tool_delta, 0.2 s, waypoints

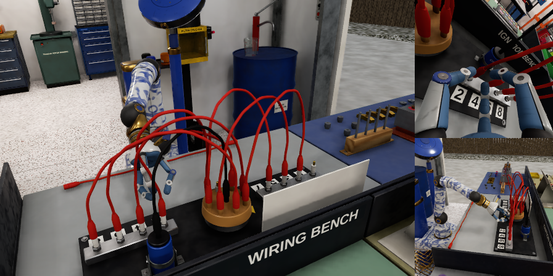R -147 465 638, 33 50 -80, -88 -15 -46, 27, tips 0 -25 146, 15 12 144, -17 12 145. Base. Camera 592, -2 45 89, 100 4 0

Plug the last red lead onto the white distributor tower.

R499504469504493490508t500498500i507501502m494501501 B500500500
